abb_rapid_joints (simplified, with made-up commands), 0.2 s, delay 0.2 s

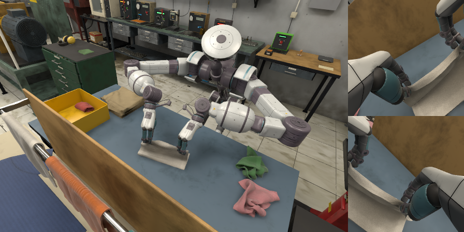R joints 127 45 -86 111 59 -61 49, 796 -50 101, 12 6 -99, 89 43 14, 0, tips 24 50 152, 30 72 155, 6 68 153. L joints 125 50 -85 125 45 -88 83, 736 136 97, 17 3 -98, -97 -14 -17, 0, tips 23 -51 152, 30 -72 155, 6 -68 153. Torso joints 266. Base. Camera 1312 462 825, -65 -45 -61, -60 80 5
T_ROB_R: MoveAbsJ [126.6,44.8,-85.9,111.4,59.2,-60.8,48.7], v10, fine, tool0;
T_ROB_R: g_MoveTo 0.0;
T_ROB_R: Set_thumb [24.2,50.4,151.8];
T_ROB_R: Set_index [30.0,72.4,155.2];
T_ROB_R: Set_middle [6.2,67.9,153.5];
T_ROB_L: MoveAbsJ [125.3,49.7,-85.3,125.5,44.5,-88.0,83.3], v10, fine, tool0;
T_ROB_L: g_MoveTo 0.0;
T_ROB_L: Set_thumb [22.8,-51.2,151.5];
T_ROB_L: Set_index [29.8,-71.8,155.3];
T_ROB_L: Set_middle [5.7,-67.7,153.0];
Set_torso [266.3];
Set_base [0.0,0.0,0.0];

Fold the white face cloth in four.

T_ROB_R: MoveAbsJ [126.8,42.5,-85.1,106.9,60.7,-60.4,46.0], v100, fine, tool0;
T_ROB_R: g_MoveTo 0.5;
T_ROB_R: Set_thumb [25.3,73.6,141.3];
T_ROB_R: Set_index [29.1,51.6,147.0];
T_ROB_R: Set_middle [6.6,60.4,149.7];
T_ROB_L: MoveAbsJ [125.4,49.2,-84.3,121.6,45.1,-86.2,80.3], v80, fine, tool0;
T_ROB_L: Set_thumb [24.7,-73.5,142.1];
T_ROB_L: Set_index [28.9,-49.8,146.2];
T_ROB_L: Set_middle [6.5,-62.4,150.6];
Set_base [0.0,-0.1,0.0];
